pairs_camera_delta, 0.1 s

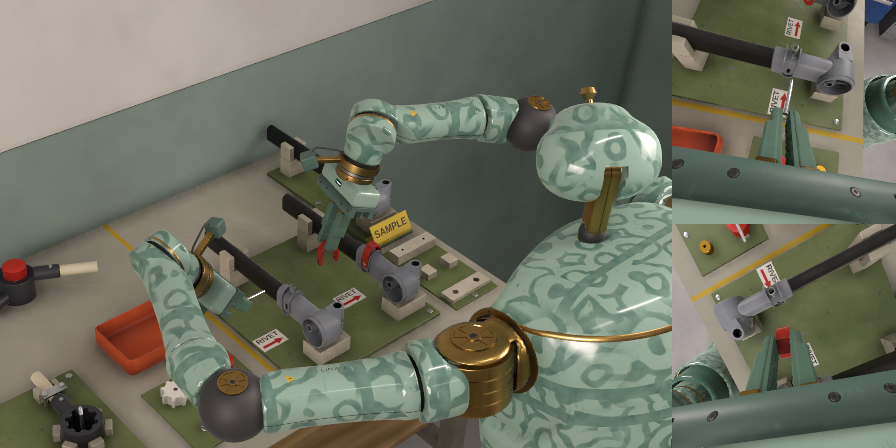R -12 25 1817, -34 85 41, -47 -53 71, 14. L -151 125 1749, 48 34 81, 67 45 -59, 6. Base. Camera 1249, 5 -81 -59

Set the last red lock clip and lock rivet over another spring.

R: position x=-32 y=+14 z=-18 rotation rx=+0.3 ry=-7.2 rz=-4.6 grip=-14 | L: position x=+0 y=+0 z=+0 grip=-6 | base forward=+0 left=+0 turn_left=+0.0
